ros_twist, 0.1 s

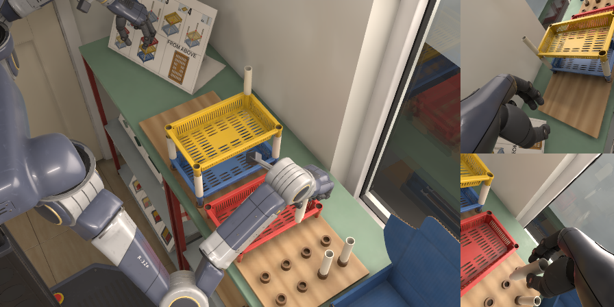R 535 -360 258, 0 -1 -100, 96 28 0, 14, tips 15 31 124, 24 60 125, 6 61 124, -10 40 61, -21 40 55. L 458 280 327, 0 0 -100, -73 68 0, 32, tips 15 -23 124, 24 -70 125, 6 -70 125, -10 -40 66, -22 -39 59. Base. Camera 37 -785 1215, 36 51 -78, 82 -57 0

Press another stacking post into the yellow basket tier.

right_twist: {linear: {x: 0.098, y: 0.187, z: 0.096}, angular: {x: -0.02, y: 0.02, z: 0.04}}
right_gripper: {position: 0.000}
right_thumb: {thumb_x: 0.001, thumb_y: 0.009, thumb_z: 0.000}
right_index: {index_x: 0.000, index_y: 0.000, index_z: 0.000}
right_middle: {middle_x: 0.000, middle_y: 0.000, middle_z: 0.000}
right_ring: {ring_x: 0.000, ring_y: 0.000, ring_z: 0.000}
right_little: {little_x: -0.003, little_y: 0.002, little_z: -0.015}
left_twist: {linear: {x: 0.000, y: 0.000, z: 0.000}, angular: {x: 0.00, y: 0.00, z: 0.00}}
left_gripper: {position: 0.032}
left_thumb: {thumb_x: 0.000, thumb_y: 0.000, thumb_z: 0.000}
left_index: {index_x: 0.000, index_y: 0.000, index_z: 0.000}
left_middle: {middle_x: 0.000, middle_y: 0.000, middle_z: 0.000}
left_ring: {ring_x: 0.000, ring_y: 0.000, ring_z: 0.000}
left_little: {little_x: 0.000, little_y: 0.000, little_z: 0.000}
cmd_vel: {linear: {x: 0.000, y: 0.000}, angular: {z: 0.00}}
